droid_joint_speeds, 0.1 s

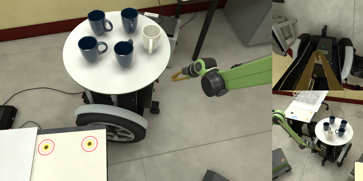R joints 38 56 153 19 64 -81, 744 -452 593, 51 -4 -86, -53 77 -35, 0. Torso joints 125. Camera 546 218 1608, 29 -41 -86, -83 -55 -1

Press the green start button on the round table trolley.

[0.06, 0.33, 0.10, 0.36, 0.07, 0.40, 1.00, 0.000]
